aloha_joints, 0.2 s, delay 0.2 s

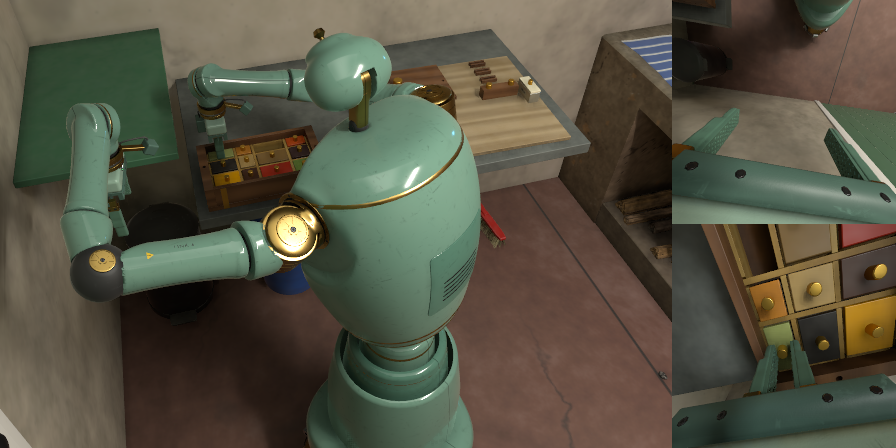R joints 91 5 -67 67 116 -130 50, 596 -19 68, 0 1 -100, -81 59 0, 18. L joints 137 68 -100 110 -120 133 -135, 454 348 228, 0 0 -100, -76 65 0, 110. Torso joints 202. Base. Camera -466 773 1124, 45 -53 -72, -77 -63 -2
[2.398, 1.179, -1.741, 1.920, -2.096, 2.319, -2.360, 1.00, 1.591, 0.087, -1.169, 1.176, 2.021, -2.276, 0.881, 0.16, 0.202, 0.000, 0.000, 0.000]

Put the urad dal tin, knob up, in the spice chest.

[2.399, 1.177, -1.741, 1.921, -2.095, 2.320, -2.359, 1.00, 1.654, 0.185, -1.199, 1.309, 2.166, -2.327, 0.977, 0.16, 0.202, 0.000, 0.000, 0.000]
